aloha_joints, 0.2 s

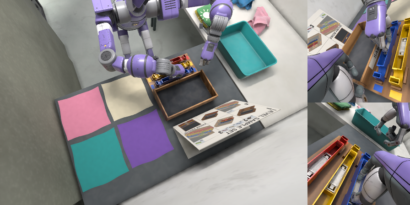R joints 130 12 -78 77 108 -69 -35, 536 120 48, 1 2 -100, -13 99 2, 18, tips 15 24 124, 15 69 125, 6 45 63, -11 43 56. L joints -7 105 63 111 103 -64 1, 520 282 108, 2 3 -100, -83 56 -1, 14, tips 17 -26 107, 17 -67 108, 7 -44 74, -10 -40 66. Torso joints 209. Base. Camera 938 -177 933, -29 13 -95, 30 95 4
[-0.123, 1.834, 1.106, 1.940, 1.800, -1.112, 0.020, 0.15, 0.017, -0.026, 0.107, 0.017, -0.067, 0.108, 0.007, -0.044, 0.074, -0.010, -0.040, 0.066, 2.262, 0.207, -1.367, 1.343, 1.886, -1.207, -0.602, 0.19, 0.015, 0.024, 0.124, 0.015, 0.069, 0.125, 0.006, 0.045, 0.063, -0.011, 0.043, 0.056, 0.209, 0.000, 0.000, 0.000]

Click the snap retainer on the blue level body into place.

[-0.125, 1.837, 1.106, 1.935, 1.802, -1.111, 0.016, 0.15, 0.017, -0.026, 0.106, 0.017, -0.067, 0.108, 0.007, -0.044, 0.073, -0.010, -0.040, 0.066, 2.248, 0.205, -1.373, 1.341, 1.882, -1.204, -0.607, 0.03, 0.017, 0.044, 0.119, 0.018, 0.051, 0.120, 0.006, 0.044, 0.063, -0.011, 0.043, 0.056, 0.209, 0.000, 0.000, 0.000]
